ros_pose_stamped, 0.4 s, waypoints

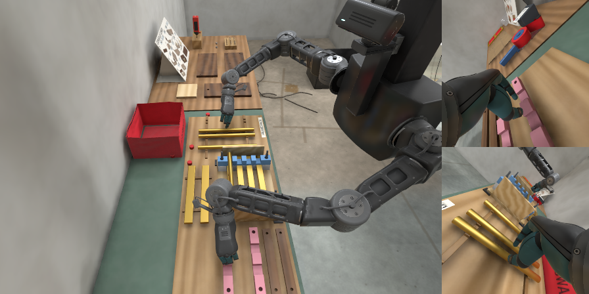R 473 -365 848, 20 6 -98, 27 96 11, 11, tips 15 28 124, 15 66 125, 6 44 74, -10 40 66. L 668 261 850, -16 5 -99, -26 -97 0, 11, tips 15 -28 124, 15 -65 125, 6 -43 74, -10 -40 66. Base. Camera 780 605 1698, -19 -68 -70, -96 29 -1
right_pose: {position: {x: 0.4733, y: -0.3649, z: 0.8482}, orientation: {x: 0.140, y: 0.984, z: 0.043, w: 0.097}}
right_gripper: {position: 0.0112}
right_thumb: {thumb_x: 0.0149, thumb_y: 0.0283, thumb_z: 0.1240}
right_index: {index_x: 0.0149, index_y: 0.0656, index_z: 0.1253}
right_middle: {middle_x: 0.0063, middle_y: 0.0435, middle_z: 0.0738}
right_ring: {ring_x: -0.0096, ring_y: 0.0403, ring_z: 0.0660}
left_pose: {position: {x: 0.6679, y: 0.2609, z: 0.8502}, orientation: {x: -0.988, y: 0.130, z: 0.085, w: 0.012}}
left_gripper: {position: 0.0111}
left_thumb: {thumb_x: 0.0147, thumb_y: -0.0281, thumb_z: 0.1243}
left_index: {index_x: 0.0152, index_y: -0.0652, index_z: 0.1254}
left_middle: {middle_x: 0.0065, middle_y: -0.0432, middle_z: 0.0741}
left_ring: {ring_x: -0.0099, ring_y: -0.0398, ring_z: 0.0659}
base: {forward: 0.0000, left: 0.0000, turn_left: 0.000}

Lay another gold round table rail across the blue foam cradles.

right_pose: {position: {x: 0.4737, y: -0.3646, z: 0.8129}, orientation: {x: 0.136, y: 0.985, z: 0.039, w: 0.094}}
right_gripper: {position: 0.0110}
right_thumb: {thumb_x: 0.0151, thumb_y: 0.0282, thumb_z: 0.1240}
right_index: {index_x: 0.0147, index_y: 0.0654, index_z: 0.1252}
right_middle: {middle_x: 0.0058, middle_y: 0.0439, middle_z: 0.0733}
right_ring: {ring_x: -0.0096, ring_y: 0.0403, ring_z: 0.0662}
left_pose: {position: {x: 0.6680, y: 0.2607, z: 0.8503}, orientation: {x: -0.988, y: 0.130, z: 0.085, w: 0.012}}
left_gripper: {position: 0.0115}
left_thumb: {thumb_x: 0.0149, thumb_y: -0.0284, thumb_z: 0.1244}
left_index: {index_x: 0.0146, index_y: -0.0661, index_z: 0.1256}
left_middle: {middle_x: 0.0064, middle_y: -0.0432, middle_z: 0.0736}
left_ring: {ring_x: -0.0099, ring_y: -0.0398, ring_z: 0.0660}
base: {forward: 0.0000, left: 0.0000, turn_left: -0.001}
